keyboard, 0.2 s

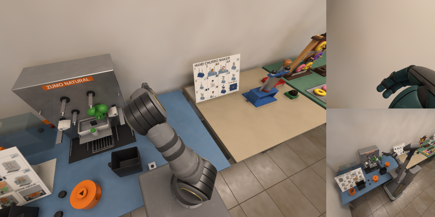R -132 569 609, -33 87 37, 9 -36 93, 58, tips 12 4 104, 18 75 106, 4 75 105. Base. Camera 784, 0 77 64, 100 0 0

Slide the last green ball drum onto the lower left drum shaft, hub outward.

> a14 f34 w30 k8 q4 l9 x1
